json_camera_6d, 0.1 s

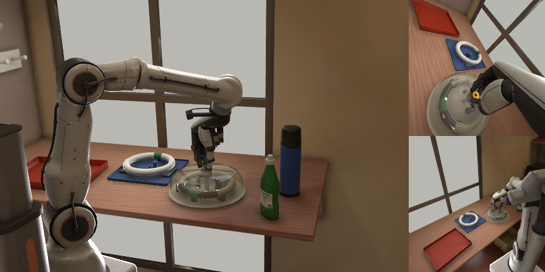R 4 86 1520, 5 95 31, -40 -26 88, 14, tips 20 48 176, 34 82 179, 9 84 178, -14 61 79, -31 59 73. Base. Camera 1433, -3 -95 -31
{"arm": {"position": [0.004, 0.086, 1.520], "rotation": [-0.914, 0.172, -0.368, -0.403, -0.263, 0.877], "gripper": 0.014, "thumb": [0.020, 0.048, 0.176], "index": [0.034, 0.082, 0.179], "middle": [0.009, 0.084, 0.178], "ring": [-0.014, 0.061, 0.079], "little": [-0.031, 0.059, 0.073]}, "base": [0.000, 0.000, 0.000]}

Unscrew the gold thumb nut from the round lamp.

{"arm": {"position": [0.006, 0.085, 1.520], "rotation": [-0.686, 0.249, -0.683, -0.726, -0.186, 0.662], "gripper": 0.000, "thumb": [0.022, 0.064, 0.172], "index": [0.032, 0.072, 0.175], "middle": [0.008, 0.075, 0.174], "ring": [-0.014, 0.061, 0.079], "little": [-0.031, 0.059, 0.073]}, "base": [0.000, 0.000, 0.000]}
